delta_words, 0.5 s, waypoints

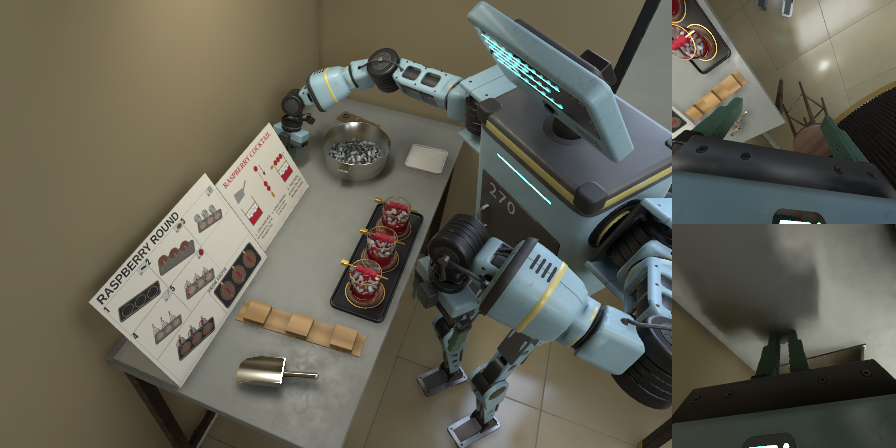R -150 1096 1292, -14 97 -22, 86 1 -51, 13. L 189 782 490, -1 100 0, 42 0 -91, 110. Base. Camera 1970, 1 74 68, 100 -1 0

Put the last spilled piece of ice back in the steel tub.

R up 8 close 3 L tipaway 0 B500500500
